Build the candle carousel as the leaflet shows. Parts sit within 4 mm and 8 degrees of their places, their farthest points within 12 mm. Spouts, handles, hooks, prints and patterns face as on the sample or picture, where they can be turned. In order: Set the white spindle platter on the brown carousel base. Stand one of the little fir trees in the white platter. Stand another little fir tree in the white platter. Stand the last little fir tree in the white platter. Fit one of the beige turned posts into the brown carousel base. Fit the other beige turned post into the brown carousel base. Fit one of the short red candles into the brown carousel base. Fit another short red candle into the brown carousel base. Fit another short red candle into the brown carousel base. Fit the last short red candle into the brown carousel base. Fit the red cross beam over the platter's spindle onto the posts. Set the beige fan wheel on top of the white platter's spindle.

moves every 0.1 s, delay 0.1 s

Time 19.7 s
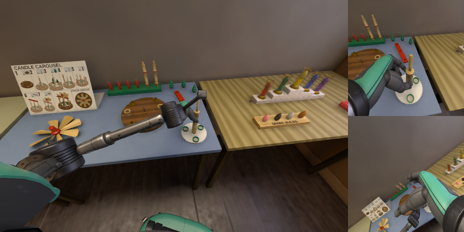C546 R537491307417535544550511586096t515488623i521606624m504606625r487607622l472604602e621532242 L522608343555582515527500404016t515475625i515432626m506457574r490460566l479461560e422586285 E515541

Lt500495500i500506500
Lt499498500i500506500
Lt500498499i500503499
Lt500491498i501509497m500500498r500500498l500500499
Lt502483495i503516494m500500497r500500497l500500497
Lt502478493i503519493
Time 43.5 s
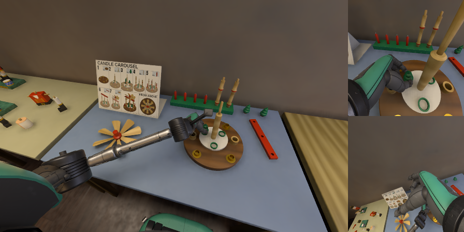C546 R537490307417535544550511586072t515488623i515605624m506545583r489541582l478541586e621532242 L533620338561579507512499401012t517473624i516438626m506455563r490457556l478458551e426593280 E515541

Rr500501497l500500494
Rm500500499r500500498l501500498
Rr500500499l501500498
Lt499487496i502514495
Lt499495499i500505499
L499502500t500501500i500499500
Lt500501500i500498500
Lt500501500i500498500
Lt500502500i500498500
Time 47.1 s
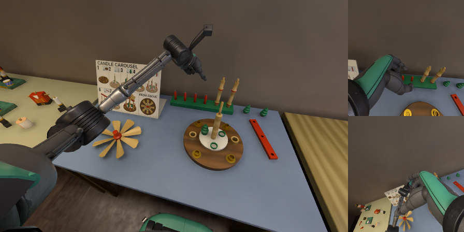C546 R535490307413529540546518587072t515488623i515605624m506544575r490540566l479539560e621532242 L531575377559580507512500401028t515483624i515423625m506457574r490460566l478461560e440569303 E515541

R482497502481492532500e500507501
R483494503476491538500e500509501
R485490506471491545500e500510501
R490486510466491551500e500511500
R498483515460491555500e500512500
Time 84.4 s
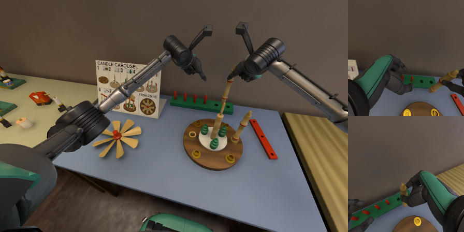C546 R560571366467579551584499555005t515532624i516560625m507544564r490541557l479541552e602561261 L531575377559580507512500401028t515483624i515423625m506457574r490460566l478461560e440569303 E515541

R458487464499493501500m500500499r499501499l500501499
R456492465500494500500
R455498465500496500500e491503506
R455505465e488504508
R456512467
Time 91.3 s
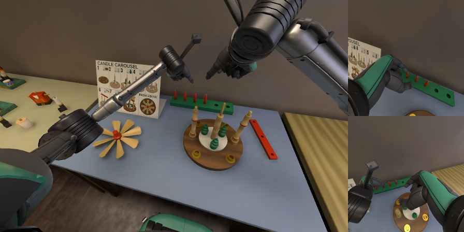C546 R533548334464583543577501564022t515521624i515572626m506543575r490541566l478539560e597553268 L514581379553580529549500413020t515478625i515428625m506457574r490460566l478461560e434573300 E515541

R522474497500500501500e520471487 L474510503500481500500
R513486498e511487492 L474511503499481500500
R505494500 L474510503499481500500
R501498500 L474511504500481501500
L475512504500481501500
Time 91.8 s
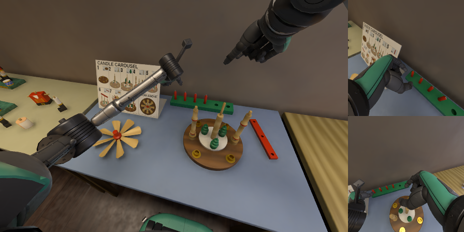C547 R541539332462582543577502564022t515521624i515572626m506544575r490541566l478539560e606542262 L500586381540580544575499433021t515478624i515428625m506457574r490460566l478461560e433576298 E515541

L481515507500481501500
L489519511500480500500
L498522514500482500500
L504524515500486500500
L507524516500492500500e523497504
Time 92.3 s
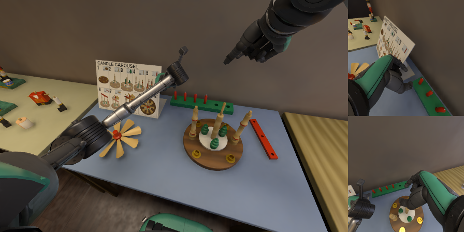C546 R541538332463582543577501564022t515521624i515572626m506544575r490541566l478539560e606541262 L493595386524580555592499461021t515478624i515428625m506457574r490460566l478461560e440578298 E515541

L507524516e518496503
R499500500 L506522516500499500500e515497502
L506524515e516498501
L505521515
L505516512
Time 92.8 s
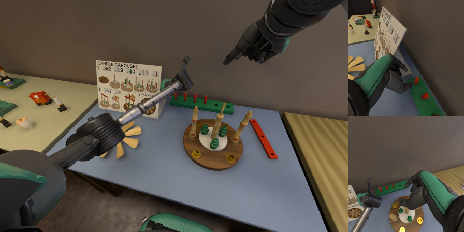C546 R541539332463582543577501564022t515521624i515572626m506544575r490541566l478539560e606542262 L497608395521581555594499466021t515478624i515428625m506457574r490460566l478461560e450577299 E515541

L504511508
L502506504
hold
hold
hold
L501507504t500495500i500505500
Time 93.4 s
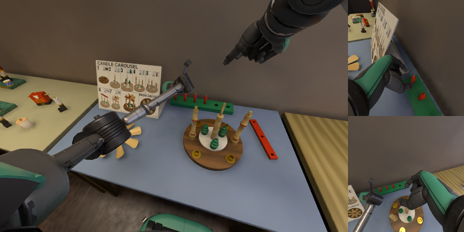C546 R541539332463582543577501564022t515521624i515572626m506544575r490541566l478539560e606542262 L498612398521580556594500465021t515478624i515428625m506457574r490460566l478461560e454576299 E515541

L503515509501500500500
L504519512t500495500i500505500
L505516511501500501500t500496500i500505500
L504512509t500496500i500505500
L502509506t500496500i500505500
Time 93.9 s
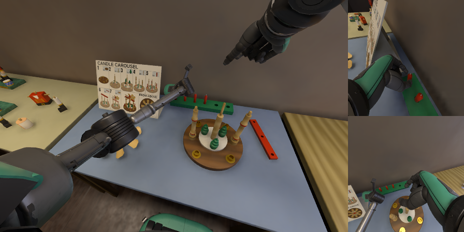C546 R541539332463582543577501564022t515521624i515572626m506544575r490541566l478539560e606542262 L500619402520580556594501465011t515472624i515435626m507457574r490460566l478461560e460574299 E515541

Lt500496500i501505500
L500501500t500496500i501505500
Lt500496500i501505500
Lt500499499i500502499
L500500500t500494498i500507498m500500499r500500499l500500499
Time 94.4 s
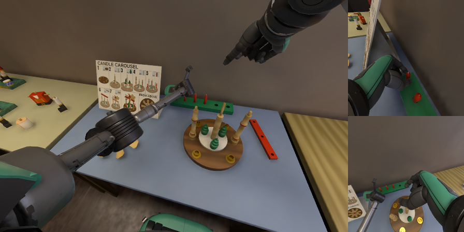C546 R541539332463582543577501564022t515521624i515572626m506544575r490541566l478539560e606542262 L500621404520580557594501465004t515468625i516441626m506457574r490460566l478461560e464573300 E515541

Lt501488496i501511496m500500497r500500497l501500497
Lt501486496i502514495
L500495500i502513495m500500497r500500497l501499497
L500487500500501500500t501486496i502513495m500500497r500500497l501500498
L500476499500502500500t502486496m500500497l500500498
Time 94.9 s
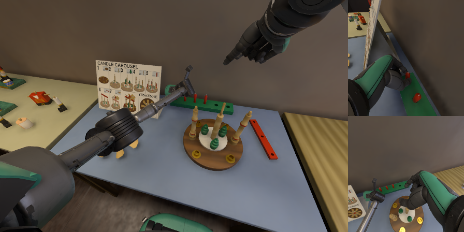C546 R541539332463582543577502564022t515521624i515572626m506544575r490541566l478539560e606542262 L500620404520580556594501465002t515467624i516442625m507457571r490460562l479460556e464573300 E515541

L499469498500504500500m500500497r500500497l500500498
L499468488500508499500
L499473471500511500500m500500497r500499497l500499498e455515495
L499479455500514500500e448519490
L499484447500515500500m500500497l500499498e448518485
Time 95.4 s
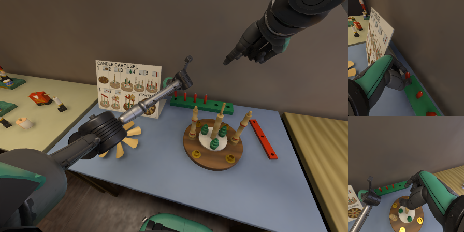C546 R541539332462582543577502564022t515521624i515572626m506544575r490541566l478539560e606542262 L500606396527580554589501454002t515466624i516442625m507456566r490459558l479460553e451576300 E515541

L500488444500516500500r499499498l500499498e452516482
L500490443500516500500e457512482
L501491443500516500500m500499498r500499499e460508482
L502491443500515500500e464505482
L505492443499515500500r500498500e469502483
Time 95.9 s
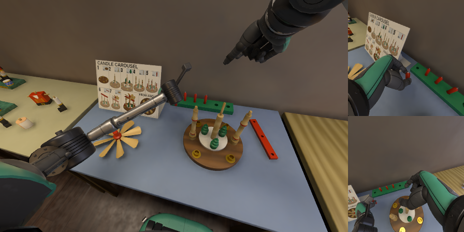C547 R541539332462582543577502564022t515521624i515572626m506544575r490541566l478539560e606542262 L500599368540579545573501432003t515466624i516442625m507456563r490458556l478458551e428582291 E515541

L508493443499516500500e474501485
L511494444499516500500e478501487
L515495445500516500500e484502489
L519495447500515499500e492503492
L524496448500514499500e501505495
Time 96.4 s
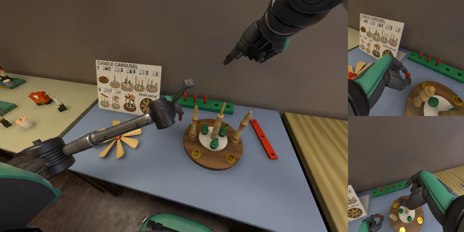C546 R541539332463582543577502564022t515521624i515572626m506544575r490541566l478539560e606542262 L506596340551579533553502415003t515466624i516442625m507455563r490457556l478458551e416583284 E515541

L529498450499511500500
L535499454
L540500459500503500500
L546501465500501500500e552516505
L550503472e556511505
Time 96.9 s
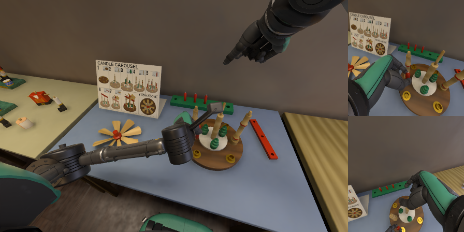C546 R541539332463582543577501564022t515521624i515572626m506544575r490541566l478539560e606542262 L523595316555579527542502409003t515466624i516442625m507455563r490457556l478458551e426590284 E515541

L554504479e558508503
L555506484e556505500
L554509488e552502497
L545515491e540501494
L531524494e522503492
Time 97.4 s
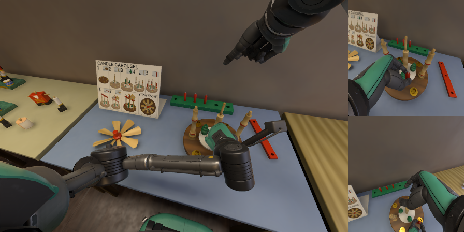C546 R541539332463582543577501564022t515521624i515572626m506544575r490541566l478539560e606542262 L549599307554580526542501409003t515466624i516442625m507455563r490457556l478458551e454593284 E515541

L516527497
L505524500
L501516500
L500509500
L500503500
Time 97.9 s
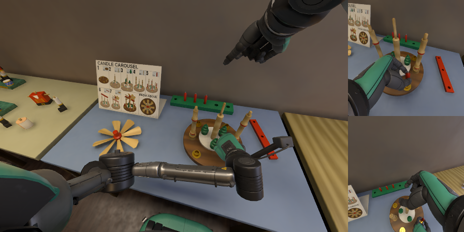C546 R541539332463582543577501564022t515521624i515572626m506544575r490541566l478539560e606542262 L556610306555580526542501409003t515466624i516442625m507455563r490457556l478458551e459595281 E515541

hold
hold
hold
L499503500499500500500
L499506500
L499508500499500501500
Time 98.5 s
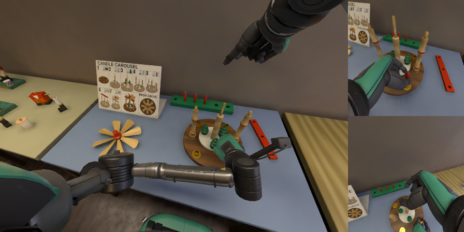C546 R541539332463582543577501564022t515521624i515572626m506544575r490541566l478539560e606542262 L556611306555580526542501409003t515466624i516442625m507455563r490457556l478458551e459595281 E515541

L500507500
L500507500
L500506500
L500504500
hold
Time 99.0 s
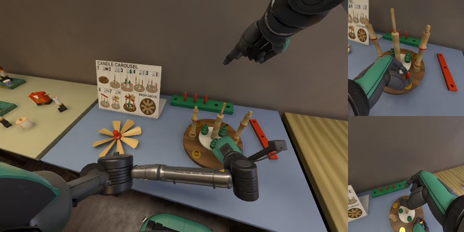C546 R541539332463582543577501564022t515521624i515572626m506544575r490541566l478539560e606542262 L556614306554580525542500409003t515466624i516442625m507455563r490457556l478458551e458596280 E515541

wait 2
L500501500t500493498i501507498
Lt500499500i500501500
Lt500501500i500499500
Lt500502500i500499500
L501497501t500502500i500498500
L502493501t500502500i500497500
L506490502499500501500t500508500i499491500m500501504r500502503l500500502
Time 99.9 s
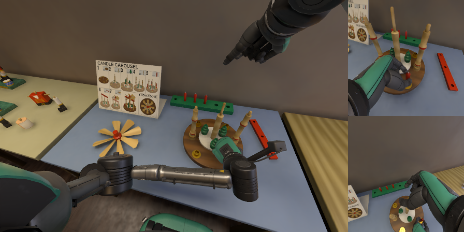C546 R541539332463582543577501564022t515521624i515572626m506544575r490541566l478539560e606542262 L556615306554580525542500409007t515469624i516440626m507455563r490457556l478458551e458596280 E515541

L511491502499500503500t500508500i499490500r500501503l500501503e515493505
L516493501498500504500t500506500m500501508r500502506l501503504
L518496500498500504500l501502505
L517498498498500503500m499500506r500500504l500500503e520493501
L513499497499500503500m499500502r500500502l500500503e516491504
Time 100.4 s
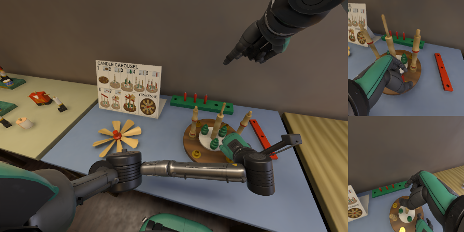C546 R541539332463582543577501564022t515521624i515572626m506544575r490541566l478539560e606542262 L561611307550583523542500409019t515477624i515429626m507457570r490459562l479461556e466594281 E515541

L508503498m500500502r500500502e509493505
L503509499m500500502e502496505
L500512500r500500502l501500501e498497505
L499513500r500501501e497497504
L500513499m500499501r500501501l500500501e498499501
